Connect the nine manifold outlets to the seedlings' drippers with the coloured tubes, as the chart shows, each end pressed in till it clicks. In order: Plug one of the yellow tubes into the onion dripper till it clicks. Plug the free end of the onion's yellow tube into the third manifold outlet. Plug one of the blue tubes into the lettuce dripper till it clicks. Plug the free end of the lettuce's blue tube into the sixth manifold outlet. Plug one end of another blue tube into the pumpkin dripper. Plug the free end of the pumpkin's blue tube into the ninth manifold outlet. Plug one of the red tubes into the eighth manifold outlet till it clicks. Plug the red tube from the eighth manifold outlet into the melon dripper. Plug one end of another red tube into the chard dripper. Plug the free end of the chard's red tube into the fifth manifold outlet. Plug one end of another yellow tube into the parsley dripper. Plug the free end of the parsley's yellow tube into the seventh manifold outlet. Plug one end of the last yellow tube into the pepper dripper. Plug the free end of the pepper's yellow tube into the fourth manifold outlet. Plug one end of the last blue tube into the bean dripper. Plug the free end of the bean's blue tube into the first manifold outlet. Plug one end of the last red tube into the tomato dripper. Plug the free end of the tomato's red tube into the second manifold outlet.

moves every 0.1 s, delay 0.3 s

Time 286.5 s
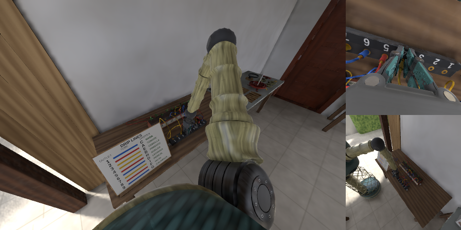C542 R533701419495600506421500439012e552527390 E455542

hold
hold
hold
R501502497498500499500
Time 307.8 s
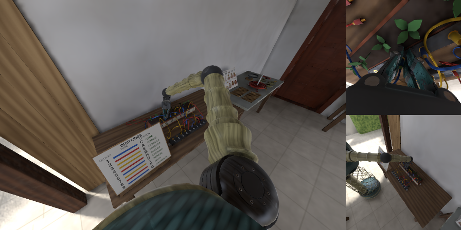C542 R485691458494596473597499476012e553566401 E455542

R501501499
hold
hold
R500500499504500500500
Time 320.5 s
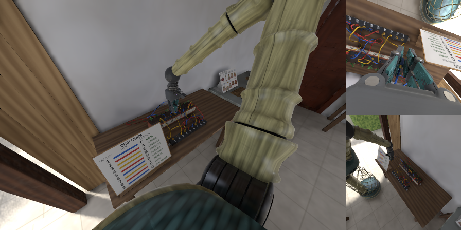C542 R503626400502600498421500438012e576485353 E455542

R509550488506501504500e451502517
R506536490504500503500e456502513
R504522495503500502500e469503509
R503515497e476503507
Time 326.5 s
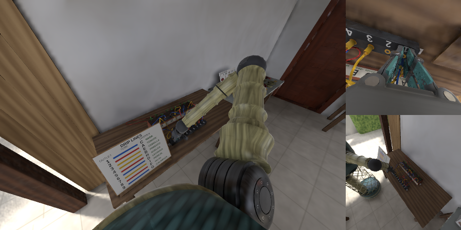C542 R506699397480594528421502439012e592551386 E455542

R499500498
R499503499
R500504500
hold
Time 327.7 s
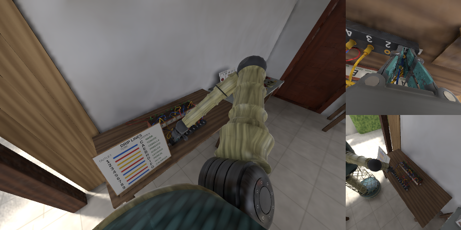C542 R506699397480594528421502439012e592551386 E455542

R503503500
R502503500
R501503499
R500503499
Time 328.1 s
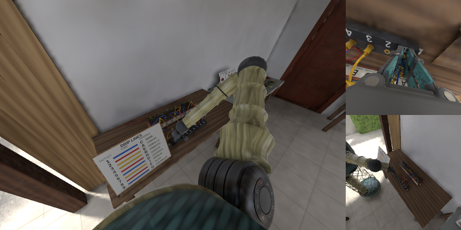C542 R506699397480594528421501439012e593552386 E455542

hold
hold
R501501499
R501499499
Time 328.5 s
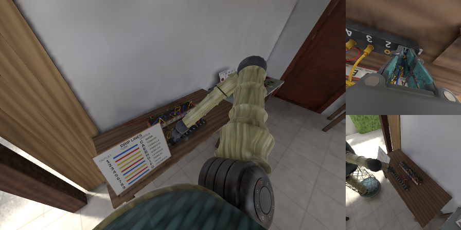C542 R506699397480594528421502439012e593551386 E455542

R501498499
hold
R500500500
R500502500
R500503500
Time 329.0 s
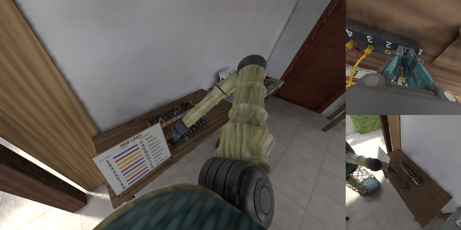C542 R506699397481594527421501439012e592550386 E455542

R500504499
hold
hold
R500502500
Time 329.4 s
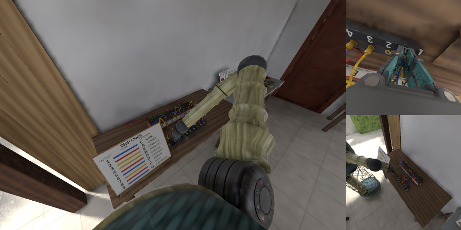C542 R506699397480594528421501439012e593551386 E455542

R500500500
R499498499
R499497499
R498499499
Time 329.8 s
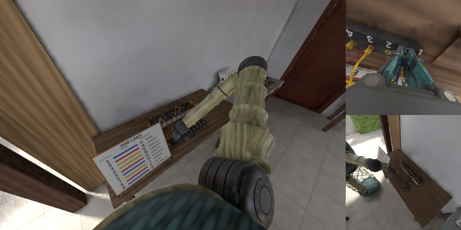C542 R506699397480594528421501439012e593551386 E455542

R498502499e497502502
R499504499e497503502
R500504499
hold
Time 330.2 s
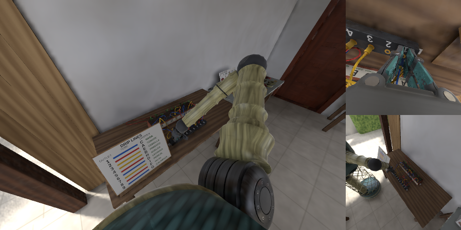C542 R506699397481594527421501439012e592550386 E455542

hold
R500501500
R500499500
R501498500
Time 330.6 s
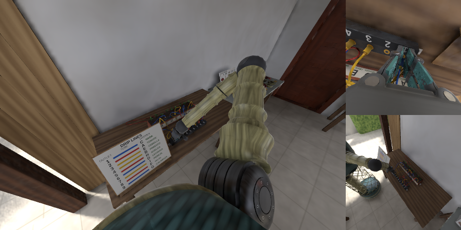C542 R506699397480594528421502439012e592551386 E455542

R501497501
R500499501
R500503500
R500504500
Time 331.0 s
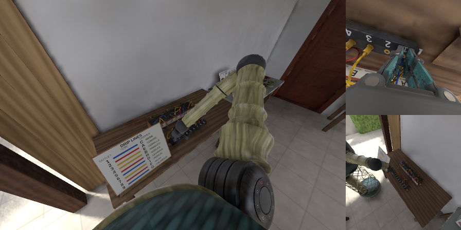C542 R506699397481594527421501439012e591550386 E455542

R500504500
hold
hold
R500501500
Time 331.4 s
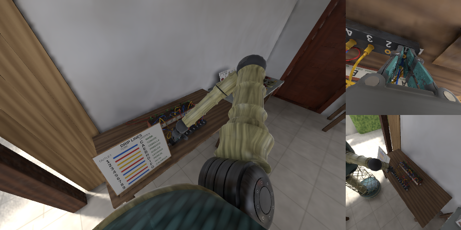C542 R506699397480594528421501439012e592550386 E455542

R500499500
R500498498
R500497497
R500499497
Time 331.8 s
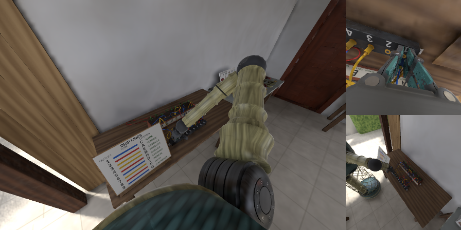C542 R506699398480594528421501439012e592550386 E455542

R500503498
R500504499
R500503499
hold
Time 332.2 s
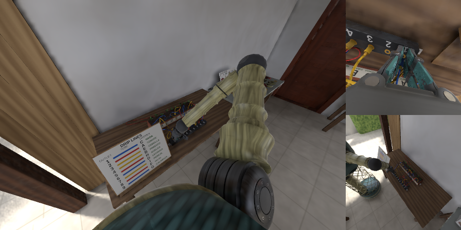C542 R506699397481594527421501439012e591550386 E455542

hold
R500501499
R500500499500500500500
R501499499503500502500
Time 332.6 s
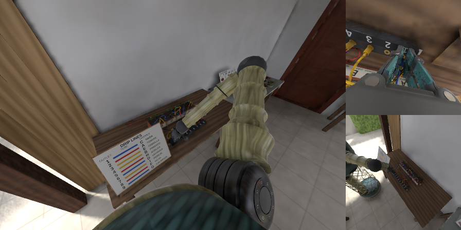C542 R506699397480594528421502439012e593551386 E455542

R500499499505500504500
R500501499504500503500
R500504500502500502500
R499505500501500501500
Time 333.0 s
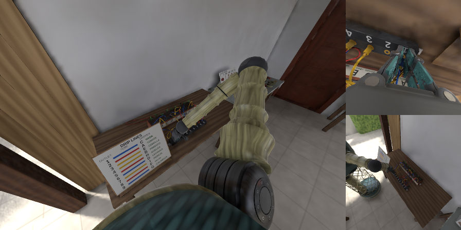C542 R507699396479593529421502439012e595553385 E455542

R499505500
hold
R500505500
hold
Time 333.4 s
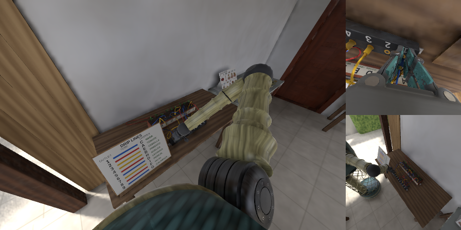C542 R506700396476591534421502439012e602559382 E455542

hold
R500501500
R500497500
R499494500
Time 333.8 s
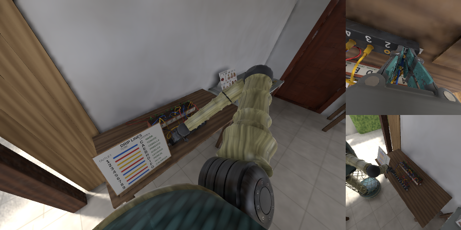C542 R506700397476591534421502439012e602560383 E455542

R497493500e493491502
Re494495502
hold
hold
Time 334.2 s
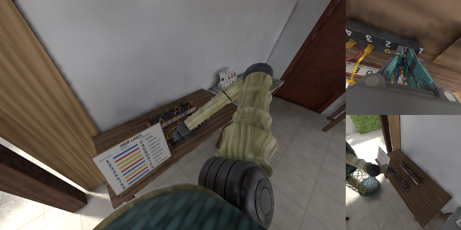C542 R506699396476591533421501439012e601557382 E455542

hold
hold
hold
R498498499
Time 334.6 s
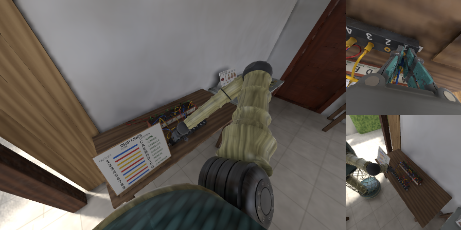C542 R506698397476591533421501439012e600556383 E455542

R497498498
hold
hold
R500501499
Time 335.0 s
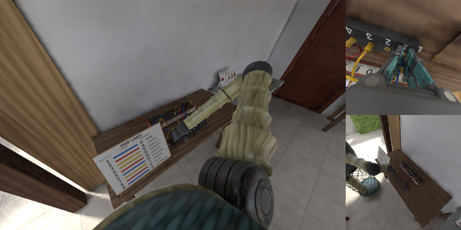C542 R505698397476591533421501439012e600556383 E455542

R501503499
R501504499
R500503499
hold
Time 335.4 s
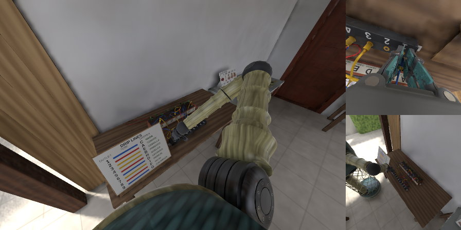C542 R505698396476591533421501439012e599556383 E455542

R499500500
hold
hold
R501501500
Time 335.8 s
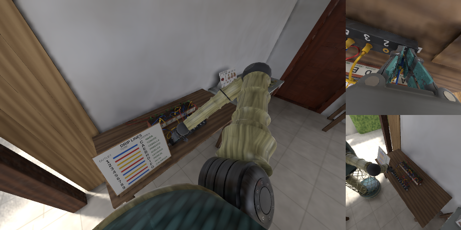C542 R505699396476591533421501439012e600557383 E455542

R502502501
R501503501
R500503500
hold
hold
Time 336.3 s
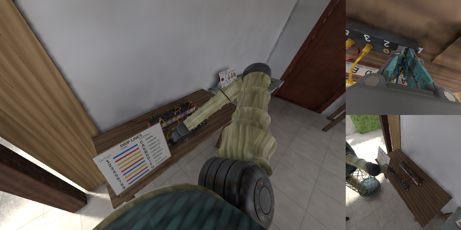C542 R505700397476591533421501439012e600558383 E455542

R500503501
R500503502
hold
hold
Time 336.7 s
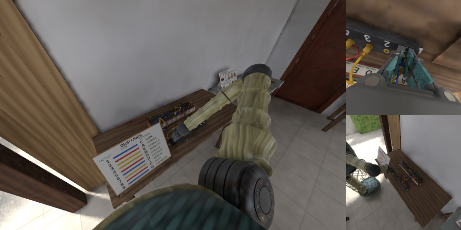C542 R505700397476591533421501439012e601559383 E455542

hold
R501502499498500498500
R502501498497500497500
R502501497496500497500
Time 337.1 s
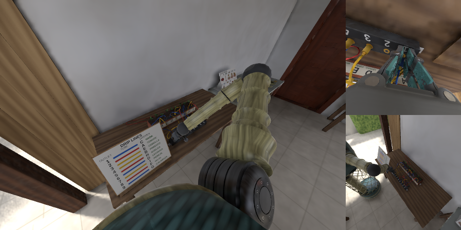C542 R505700397476591533421501439012e600559383 E455542

R503500496496500496500
R503500496495500496500
R502501496495500496500
R501502497
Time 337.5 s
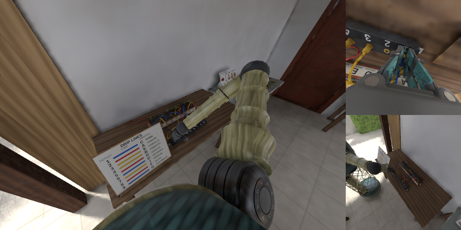C542 R506700397478593531421501439012e597555384 E455542

R501504498497500498500
R501504498
hold
hold
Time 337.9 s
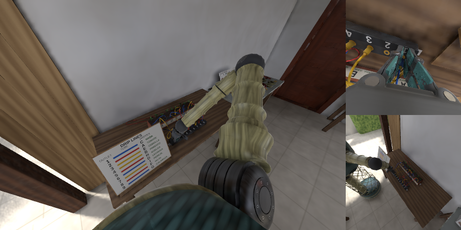C542 R506699397482595526421502439012e590549387 E455542

R501503498498500498500
R502503497497500498500
R502503496497500498500
R502503496497500498500
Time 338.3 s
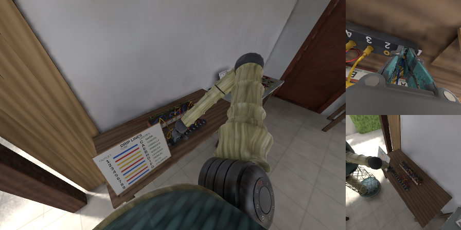C542 R506699397482595525421502439012e589548387 E455542

R501504497497500498500
R501505498
hold
R501505499
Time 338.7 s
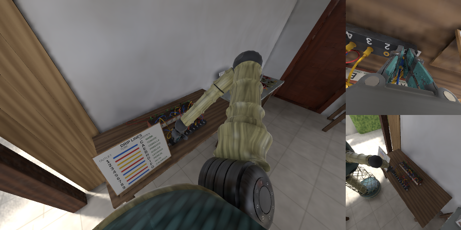C542 R507699396484596523421502439012e586546388 E455542

hold
hold
R500501499
R500497500
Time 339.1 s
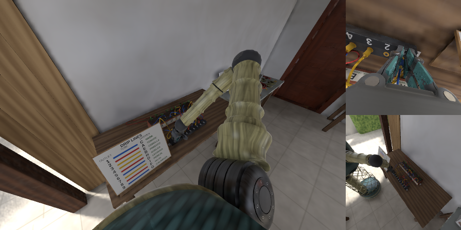C542 R507699396485596523421502439012e585545388 E455542

R499496501
R498495501
R497497502e493494501
R497499503e490495502
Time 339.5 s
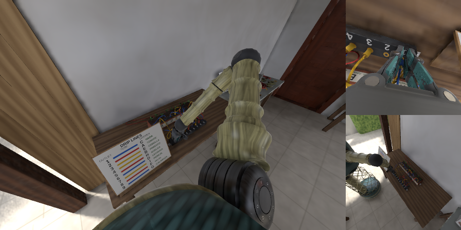C542 R507699395485597521421502439012e583544388 E455542

R498502502499500499500e492498503
Re499501501
R500501499e501502500
R500500499e501501500
